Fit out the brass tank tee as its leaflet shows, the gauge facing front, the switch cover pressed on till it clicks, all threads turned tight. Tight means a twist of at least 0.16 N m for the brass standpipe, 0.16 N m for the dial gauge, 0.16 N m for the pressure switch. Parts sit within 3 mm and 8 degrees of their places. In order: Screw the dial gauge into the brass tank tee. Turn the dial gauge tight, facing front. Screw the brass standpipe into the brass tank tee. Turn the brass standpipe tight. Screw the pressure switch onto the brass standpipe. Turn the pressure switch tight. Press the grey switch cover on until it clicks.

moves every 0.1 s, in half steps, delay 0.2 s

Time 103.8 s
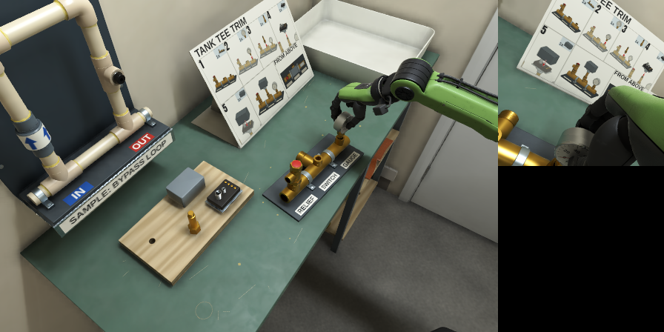C550 R561661423496600505435494576017t515533623i524565625m506565625r490543556e644619366

R500508500500500500500
R498506499
R499506502
hold
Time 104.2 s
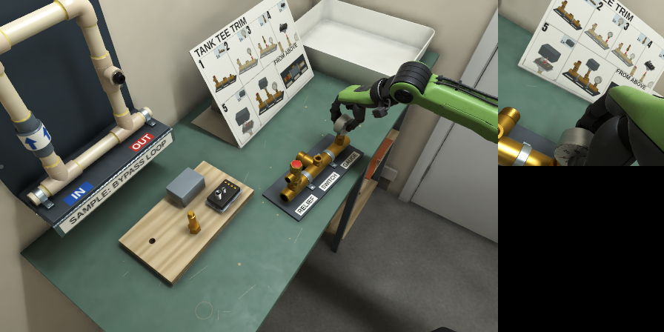C550 R561663422496600505435494576017t515532623i524565625m506565625r490543556e644619366

R499500502
hold
hold
hold
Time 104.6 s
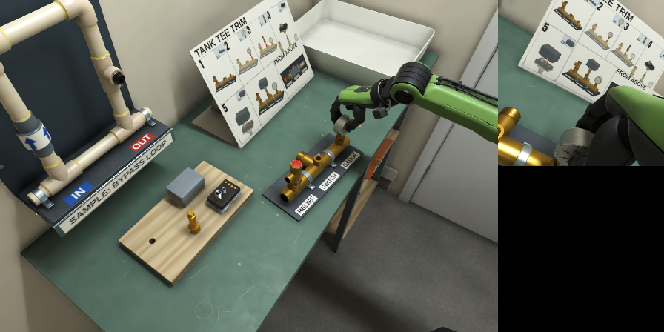C550 R561663422496600505435494576017t515532623i524565625m506565625r490543556e643619366

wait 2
Rt502522492i498490497m500490496
Rt501508498i499496499m500496499
Rt500499500i500501500m500501500
Rt500498500i501502500m500502500
Rt500498500i501503500m500503500
R500502500t500497500i500504500m500504500
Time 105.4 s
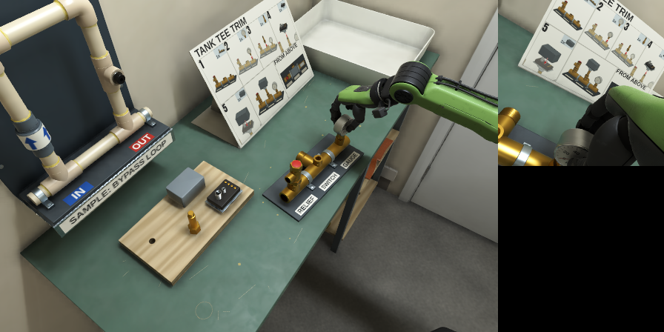C550 R561663422496600505435494576020t515530624i523565625m506565625r490543556e643619366

Rt500490500i500507500m500507500r500498504
Rt500490500r500499505
Rt500493501i500504501r500499505
Rr500499506
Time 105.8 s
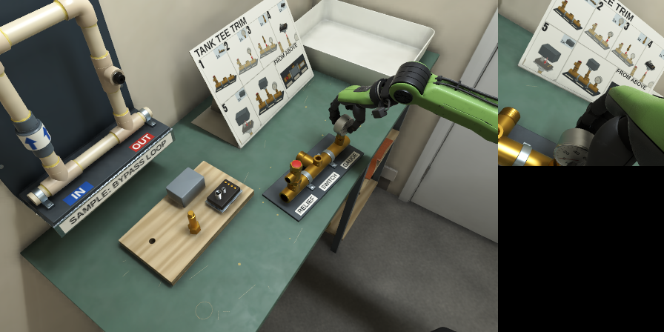C550 R561663423496600505435494576032t515524624i524571625m506571625r490542558e643619366

R500498500r500499505
R500480500m500501501r500499504
R500456500500502500500
R495436504502504501500
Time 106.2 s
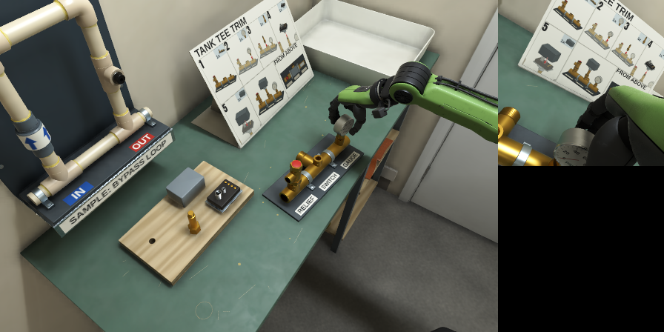C550 R561663423497600505435494576039t515519625i524574626m506573625r490540565e643619366

R490428510503504502500
R482442522505502506500
R476464530507500507500
R483484524507498505500
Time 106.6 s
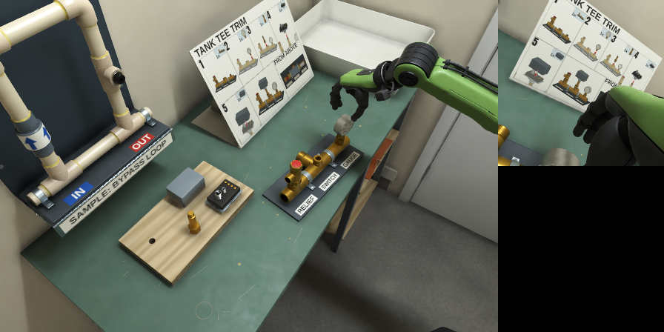C550 R560650424495600506437492577040t515519625i524574626m506574626r490540566e642618368

R492494511
hold
hold
hold
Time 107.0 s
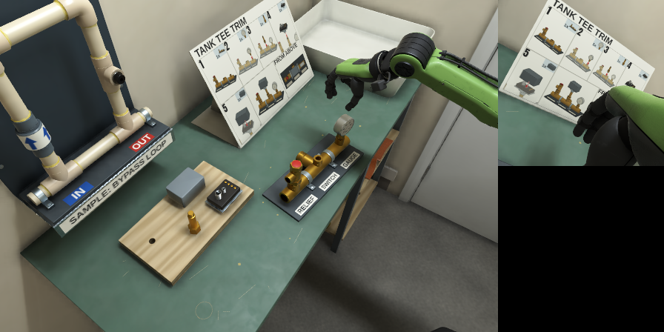C550 R557647428492599510437488577040t515519625i524574626m506574626r490540566e640616370

hold
Rt503502500i500503500
Rt525512499i501519499m500511502r500499505
Rt547534487i502544491m500538501r499506530
Rt550554471i502554482m499559491r495544553
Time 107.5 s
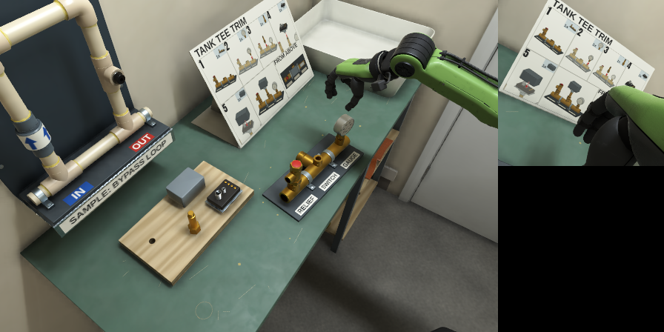C550 R557647428492599510437488576040t517520625i524575626m506575626r490540566e640616370

Rt526565457i502546477m498558482r488596533
Rt496556459i501527481m498544474r490592507
Rt489532475i501514487r499559484
Rt492512490i499501499m500505495
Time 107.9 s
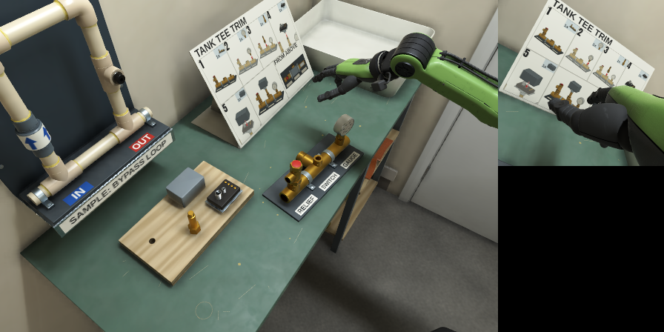C550 R557647428492599510437488576041t572580592i526634607m505638616r481604621e640616370

Rt498497502i494480516m500479515r502502499
Rt494481511i490447529m499431521r503461516
Rt483467513i491422523m501402488r507416500
Rt471457505i496431509m502417460r508410466
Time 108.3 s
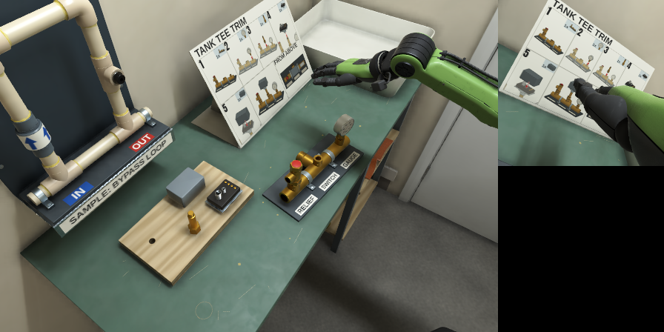C550 R557647428492599510437488576021t560599578i523630610m504639614r481637606e640616370

Rt469460495i500458499m503458455r505443449
Rt478474493r502482461
Rt490488496i500496499
Rt496497497m500500495r500499494
